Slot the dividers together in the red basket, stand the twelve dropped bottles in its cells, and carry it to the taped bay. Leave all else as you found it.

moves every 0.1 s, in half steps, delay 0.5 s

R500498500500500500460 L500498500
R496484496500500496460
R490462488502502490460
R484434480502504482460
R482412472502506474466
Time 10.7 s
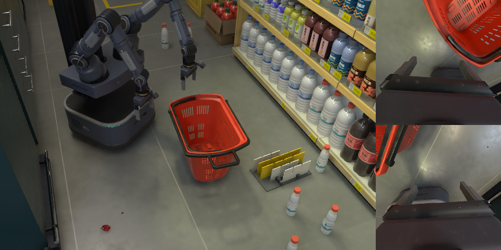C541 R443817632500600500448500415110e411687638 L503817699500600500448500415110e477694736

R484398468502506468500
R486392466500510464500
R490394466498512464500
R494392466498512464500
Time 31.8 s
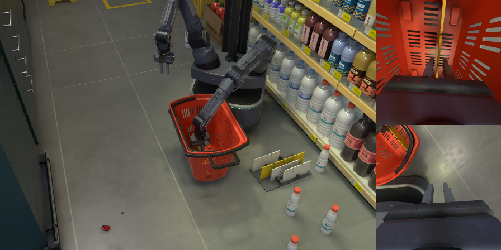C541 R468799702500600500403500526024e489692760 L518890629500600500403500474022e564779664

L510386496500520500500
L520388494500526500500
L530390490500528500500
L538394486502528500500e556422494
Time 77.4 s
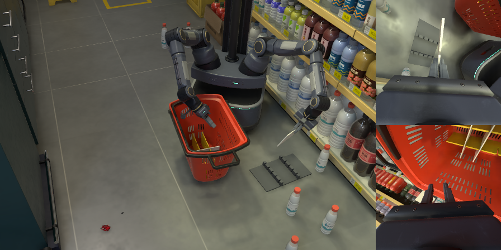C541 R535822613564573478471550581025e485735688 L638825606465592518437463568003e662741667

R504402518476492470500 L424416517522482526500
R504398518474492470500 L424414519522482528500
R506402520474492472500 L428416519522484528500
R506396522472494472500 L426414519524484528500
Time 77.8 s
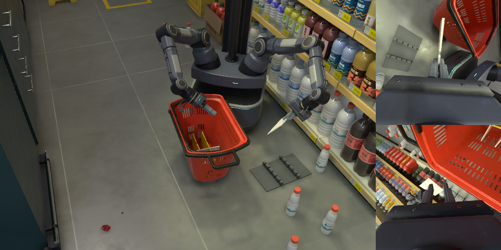C541 R535803615580552472480568571025e473733697 L623807608445580524437442552003e661736669

R508396522472492474500 L430416517524486526500
R508394522470492476500 L430414517524486526500
R510390520468490478500 L430410517524486528500
R512394518470492478500 L432410517524486528500e502490508
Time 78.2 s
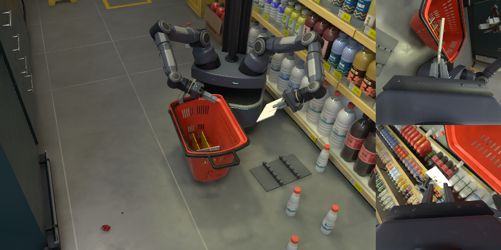C541 R536782618591529469492582556025e464733704 L607790612428564527445424534003e660732671

R510412514476492484500 L432414513526488526500e500494506
R508432510482494488500 L430412511528488524500e496492504
R504460506 L428412509528488524500
L430416507526490524500
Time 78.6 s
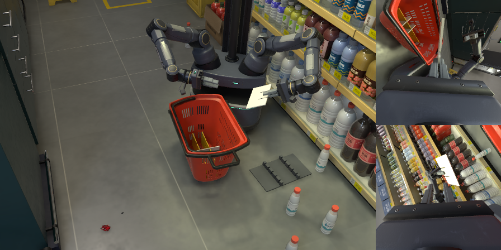C541 R538761623595507471505592538025e459733710 L592772615415545529458411514003e659728673

L440430502522492520500
L454448500516494514500
L474472500508496506500
L492490502502498502500
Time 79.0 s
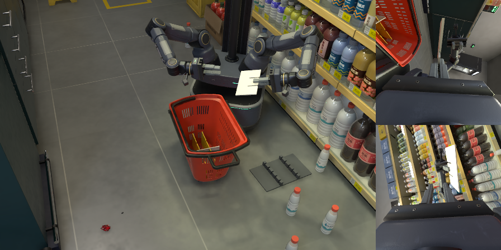C541 R540745625597493475513596524025e458733712 L580757617407526528472404496003e659726674

hold
hold
L500498502
hold
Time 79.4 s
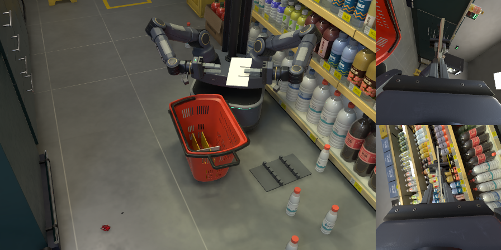C541 R540743625597492476514596523025e458733712 L567742618403508525486404478003e656724674

hold
L500500502
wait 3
R522496496
R542494492
R554494490
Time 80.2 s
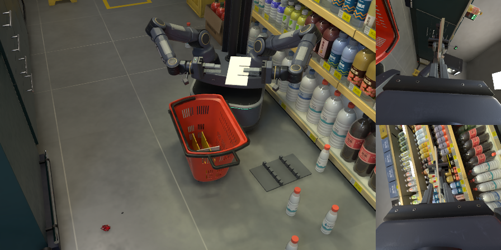C541 R540743625597492476514596523025e458733712 L566741618403508524486404477003e656724674

R550494490
R544494492
R538496494
R522498496
hold
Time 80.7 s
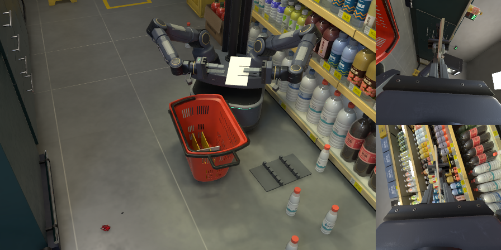C541 R546743623597492476514596523025e459733710 L566741618403508524486404477003e656724674

hold
R498498502498500500475
hold
hold
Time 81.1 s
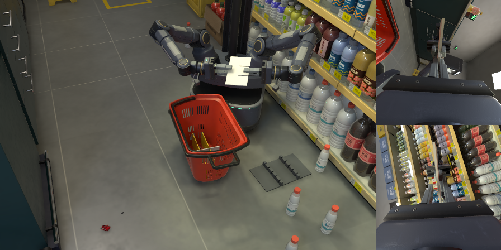C541 R554742621597492476514596523025e463733705 L566741618403508524486404477003e656724674

hold
hold
hold
hold
hold
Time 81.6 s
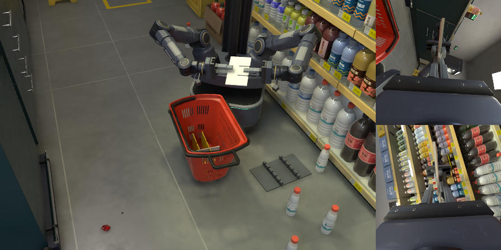C541 R555742621597492476514597522025e463733705 L566741618403508524486404477003e656724674

hold
hold
L500498502500500500521
hold
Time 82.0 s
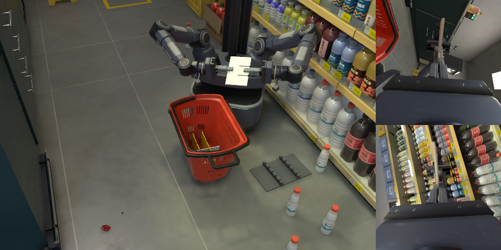C541 R555742621597492476514597522003e463733705 L566741618403508524487403477003e656724674

R500498500500500500500
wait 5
R486500506 L514498498
R462504512502502504500 L538496492
R442512514508508510500 L560500490498500494534
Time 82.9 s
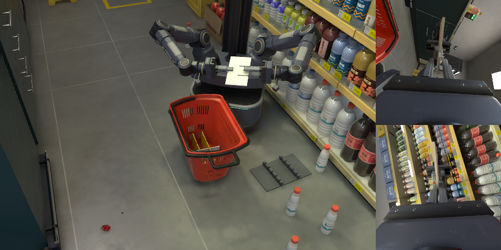C541 R555742621597492476513596523003e464733705 L566741618403508524487404477025e656724674

R436524517516514518500 L572508491494498484500
R442538516522516524500 L568520501492498474500
R452546514524516528500 L552534514490500468500
R460554512524514528500 L538542522488502464500
R466558512524514528500 L528544528488504462500
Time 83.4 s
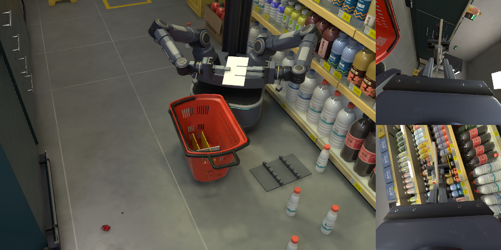C541 R551743622597493475513596523003e462733707 L570741617403508524487404477024e657724674

R468564514524514530500 L524546530488504462500
R472568514524514530500 L520546530488504464500
R474576514524514530500 L520546530488506464500
R476578514522512530500 L516542530488506464500
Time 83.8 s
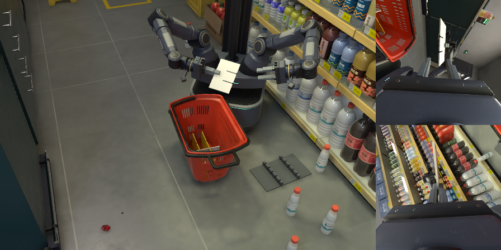C541 R538751625592515464499593538003e461723718 L584747618406528522468407483047e659720679

R476584516524512530500 L516544532488506462500
R478586516524512530500 L514542534488506464500
R480590516524512532500 L514542534488508464500
R482590518522512532500 L514542534488508464500
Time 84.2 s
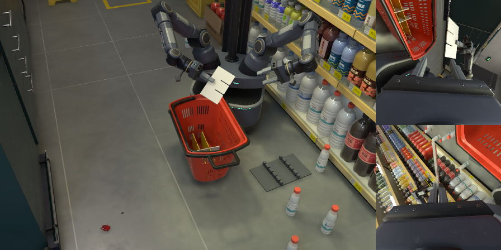C541 R532765628583540460486583554003e466715722 L589756623418553521445417492058e657713685

R484594520522514530500 L514542534488508464500
R486598520524514530500 L514542538488508464500
R486604520524512530500 L514544542486508464500
R488606522522512532500 L514544542486508466500
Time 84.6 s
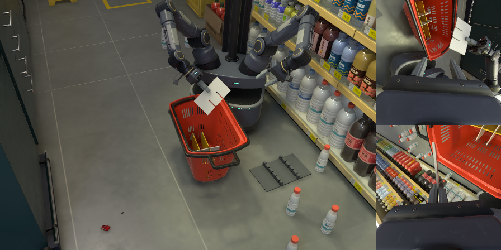C541 R527783631568563463475568569003e472711721 L592766630435574519425434502058e654707691

R490606524522512532500 L514544544488508466500
R492608524522512532500 L514546546488508466500
R492614524524512530500 L514550550486508464500
R494614524522512530500 L514550552486508466500
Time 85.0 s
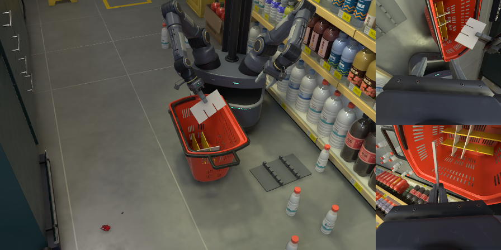C541 R524804635550581470469549582003e479709715 L595775637457589515411455512058e650702697

R496614526522510530500 L512546550488508470500
R498610526520510530500 L510538544492506480500
R498602524518510526500 L506526532496504490500
R500578518512508518500
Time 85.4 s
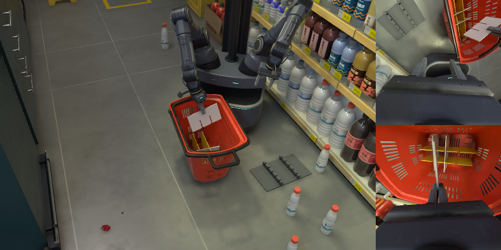C541 R522826639528594481468528591003e492712703 L598785646481598507404480520058e647698704

R502552512508504510500 L500500504
R502522506
R500504502500500502500
hold
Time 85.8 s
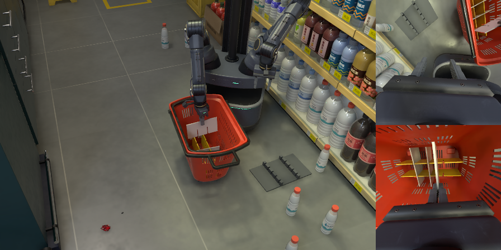C541 R521847644509599494471509595003e511722688 L600793655498600500403498526058e645696707

hold
R500516502
R500532502
R500534502
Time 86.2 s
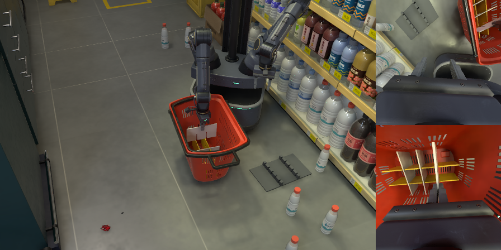C541 R522860646500600500474500597003e521731682 L601795657499600500404500526058e644696708

R500524500
R500524502
R500530500
R500542500
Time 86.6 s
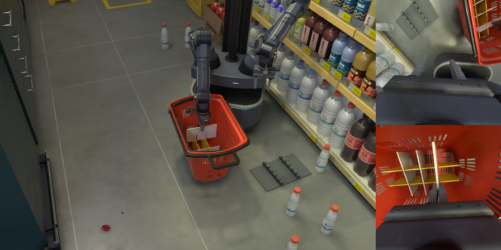C541 R521862646500600500474500597003e521732682 L601795657499600500403499526058e644696708

R500548500
R500544502
R500536500
R500536500
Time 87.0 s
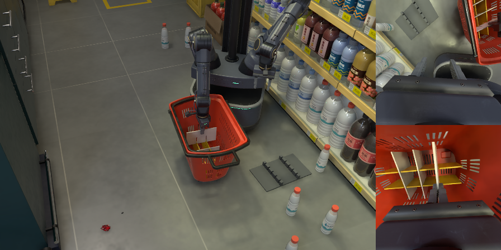C541 R521868647500600500474500597003e521737679 L601795657499600500403499526058e645696708

R500540500
R500546502
R500546500
R500536500
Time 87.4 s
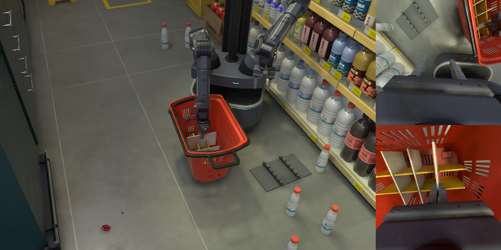C541 R522877647500600500474500597003e522745676 L601795657499600500403499526058e644696708

R500520500500500500519
R500508500
hold
hold
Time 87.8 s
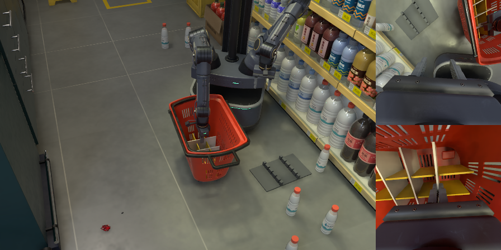C541 R522886647500600500474500597003e522753674 L601795657499600500403499526058e644696708

hold
hold
hold
hold
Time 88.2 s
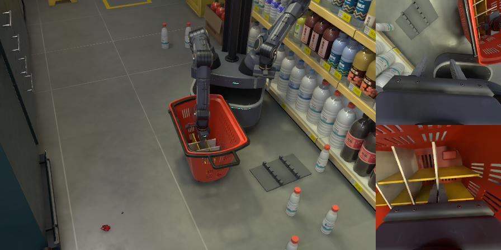C541 R522890646500600500474500597003e522758673 L601795657499600500403499526058e644696708

R500472500500500500536e490476504 L524508494500498498500
R500442500e490448510 L550520486500494498500
R500410498 L576530475500484500500
R498394502 L590536471500474500500
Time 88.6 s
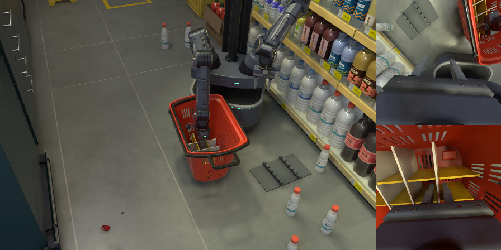C541 R522890646500600500474500597022e522758673 L601795657499600500403499526058e644696708

R494386504500502500500 L598540467498468500500
R492390506500504502500 L596540467498468500500
R486386508498510510500 L600544465500468500500e526522474
R480390514496516516500 L594542463500468498500e528528468
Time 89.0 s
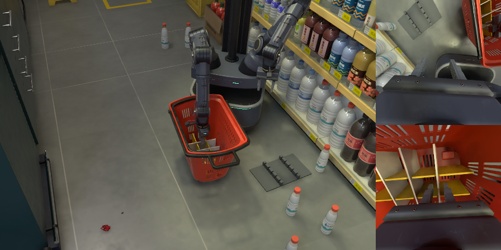C541 R522883646500600500474500597033e520753674 L607798654500600500403500523058e645696708

R474390518494520520500 L594544461500468498500e528530464
R466390524494522522500 L594544461498468498500e528532462
R460396530494526524500 L592546461498470500500
R454404536494528526500 L590546461498470500500
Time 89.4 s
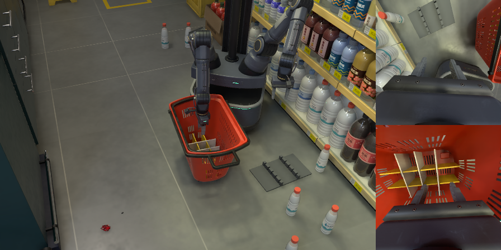C541 R520860647498600500476500597058e520733681 L627806647499600500400499501058e648698705

R450408542496528528500 L592550459500468498500
R448416546496528526500 L588548459500470498500
R446420550496530526500 L586550459498472500500
R446422556496530526500 L590552459498470500500
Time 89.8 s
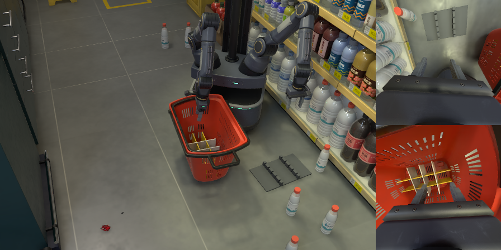C541 R515837651484599497490502599058e530716694 L647816639500600500402500479058e654704698

R446426558496530526500 L588552461498472498500
R446426560498530526500 L588554461500472498500
R446424560498530526500 L586554463500472498500
R449422562498530526500 L584554465498472500500e534580472
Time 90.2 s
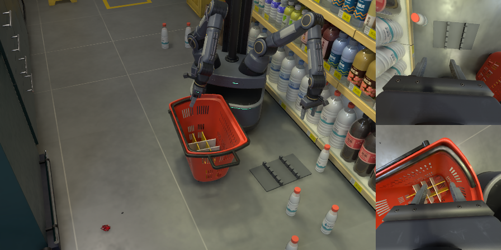C541 R504819660466594498510506599058e540706709 L666826631500600501409500458058e660713689

R451418564498530526500 L570544473498478500500e528570480
R453414564500530526500 L550532482498484498500e520554486
R453410562500530526500 L526516490e508528492
R454404560502528526500
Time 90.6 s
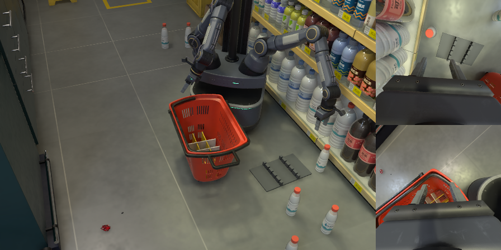C541 R494803672450587505530511595058e548701721 L684838623500600501420500440058e667726681

R458404554502526524500e514500530 L500496500500500500500
R456400554502526524500
R458400550502526522500
R458396546502526522500
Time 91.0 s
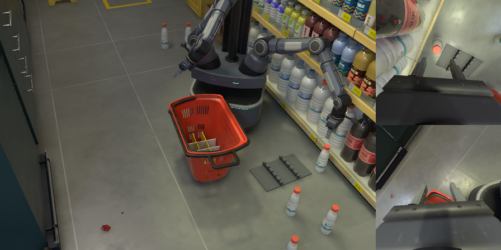C541 R484786685438577517547519586058e554699731 L697847618500600500429500429058e672741676

R460396542502524520500
R458394540502522520500
R458396538504520520500e496500490
R456394536504522520500e490498484
